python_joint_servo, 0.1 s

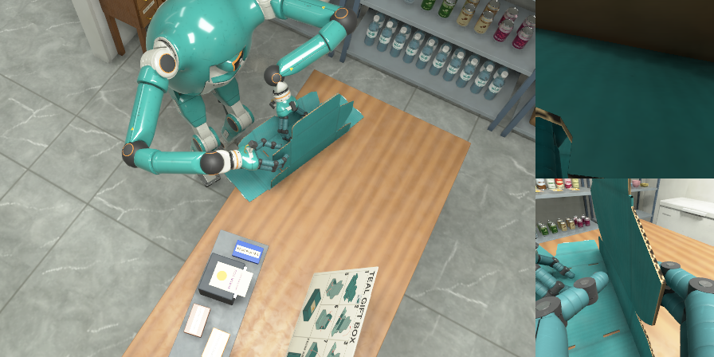R joints 68 65 -19 99 118 -50 44, 592 -118 160, 33 91 -25, 95 -31 10, 32, tips 0 -26 145, 12 25 147, -12 23 146. L joints 128 50 -94 125 59 -82 28, 513 40 22, 63 0 -77, -11 99 -9, 59, tips 0 39 146, 12 -38 146, -12 -38 147. Torso joints 382. Base. Camera 1151 -694 1572, -32 31 -89, 63 78 4
right.servo_j([1.193, 1.138, -0.335, 1.735, 2.061, -0.867, 0.776])
right.gripper.move(0.032)
right.move_thumb(0.000, -0.026, 0.145)
right.move_index(0.012, 0.025, 0.147)
right.move_middle(-0.012, 0.023, 0.146)
left.servo_j([2.238, 0.868, -1.642, 2.182, 1.023, -1.423, 0.485])
left.gripper.move(0.059)
left.move_thumb(0.000, 0.039, 0.146)
left.move_index(0.012, -0.038, 0.146)
left.move_middle(-0.012, -0.038, 0.147)
torso.move(0.382)
base.move(0.000, 0.000, 0.000)

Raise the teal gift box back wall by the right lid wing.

right.servo_j([1.101, 1.158, -0.261, 1.824, 2.094, -0.900, 0.541])
right.gripper.move(0.031)
right.move_thumb(0.000, -0.025, 0.146)
right.move_middle(-0.012, 0.019, 0.146)
left.servo_j([2.225, 0.875, -1.646, 2.179, 1.012, -1.401, 0.482])
left.gripper.move(0.061)
left.move_thumb(0.000, 0.039, 0.147)
left.move_index(0.012, -0.040, 0.147)
torso.move(0.381)
